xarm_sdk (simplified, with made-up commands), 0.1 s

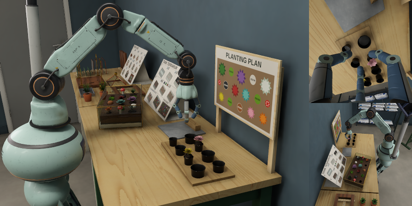R 548 -134 141, 0 0 -100, 59 -81 0, 47, tips 0 -32 146, 27 16 146, -27 16 146. Base. Camera 60 -1293 626, 27 91 -32, 95 -30 -4
arm.set_servo_cartesian([547.7, -134.2, 141.1, -179.8, -0.1, 36.1])
arm.set_gripper_position(279)
arm.move_thumb(0.0, -31.6, 145.9)
arm.move_index(26.8, 15.6, 145.9)
arm.move_middle(-27.4, 15.5, 145.8)
base.move(0.0, 0.0, 0.0)

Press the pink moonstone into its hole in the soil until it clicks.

arm.set_servo_cartesian([559.6, -181.9, 132.3, -180.0, 0.1, 32.4])
arm.set_gripper_position(304)
arm.move_thumb(0.0, -33.2, 146.9)
arm.move_index(29.4, 16.8, 147.0)
arm.move_middle(-28.6, 17.0, 146.9)
base.move(-0.1, 0.0, 0.0)
